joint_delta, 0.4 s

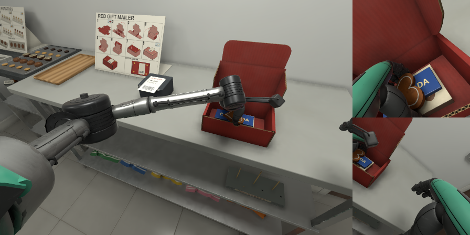R joints 64 78 -49 142 53 -78 62, 427 -217 1043, 15 0 -99, 99 0 15, 96, tips 15 -12 123, 21 106 124, 4 106 125, -13 107 122, -28 103 103. L joints 72 24 -75 90 34 -73 69, 585 6 908, 5 -9 -100, -100 -1 -5, 79, tips 15 2 125, 21 -92 125, 4 -92 125, -13 -92 121, -28 -88 110. Torso joints 266. Base. Head 22 38. Camera 123 32 1325, 66 29 -69, 37 -93 -4

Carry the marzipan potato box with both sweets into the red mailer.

Rt500500500i500499500m500499500r500500500l500501499 L503499503500506494497505t500503500i500497500m500497500r500498500l500498499 B500500500 E500500
